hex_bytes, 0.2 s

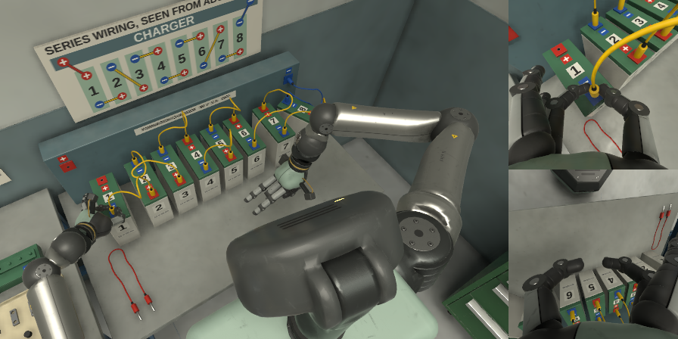R 94 932 545, -28 95 -16, -81 -33 -49, 25, tips 0 -22 129, 23 103 129, 0 20 130, -23 103 129. L -403 977 528, 8 62 78, 98 11 -18, 9, tips 0 16 143, 23 -77 145, 0 -11 146, -23 -78 145. Base. Camera 1918, 2 82 57, 100 -2 0

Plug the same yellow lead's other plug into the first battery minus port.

800800800800800800CD78008008008008008008008008008008008007B0808843805801809FFF800800800800800800800800800800800800800800800
